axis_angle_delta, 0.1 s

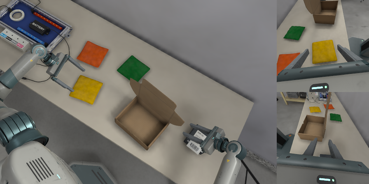R 674 -148 1011, -10 76 -64, 99 13 0, 50. L 421 470 935, 33 -62 -71, -88 -47 -1, 128. Base. Camera 198 -164 2209, 32 26 -91, 75 -66 8

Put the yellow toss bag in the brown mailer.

right position: 0.0 0.0 0.0
left position: 0.5 -0.8 -2.0
base: 0.0 0.0 0.0
